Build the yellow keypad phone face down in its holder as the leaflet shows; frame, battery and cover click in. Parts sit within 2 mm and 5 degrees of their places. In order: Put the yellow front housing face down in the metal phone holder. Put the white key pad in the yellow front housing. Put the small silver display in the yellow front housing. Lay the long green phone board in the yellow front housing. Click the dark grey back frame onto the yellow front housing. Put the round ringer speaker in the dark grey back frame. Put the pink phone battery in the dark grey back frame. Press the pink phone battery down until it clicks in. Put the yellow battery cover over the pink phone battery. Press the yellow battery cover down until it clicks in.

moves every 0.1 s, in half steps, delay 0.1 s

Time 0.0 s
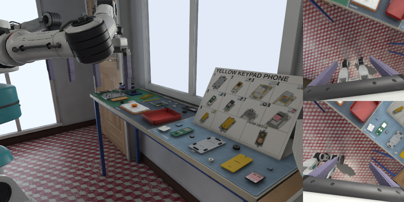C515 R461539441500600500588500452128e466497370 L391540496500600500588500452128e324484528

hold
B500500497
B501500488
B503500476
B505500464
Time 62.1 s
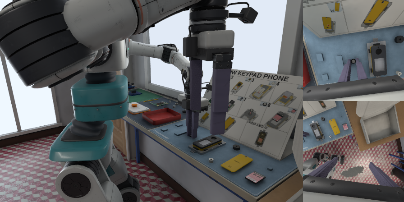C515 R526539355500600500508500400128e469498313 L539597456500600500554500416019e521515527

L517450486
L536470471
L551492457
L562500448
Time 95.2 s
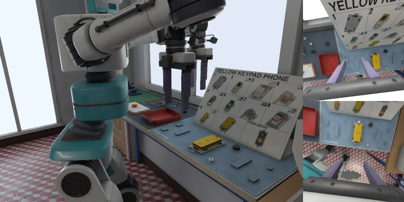C515 R518552418500600500552500415080e516481343 L548552482500600500554500416060e514493548

hold
hold
hold
hold
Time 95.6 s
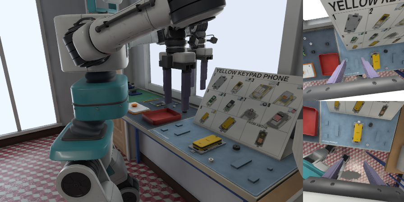C515 R518552418500600500552500415080e516481343 L548552482500600500554500416060e514493548

done
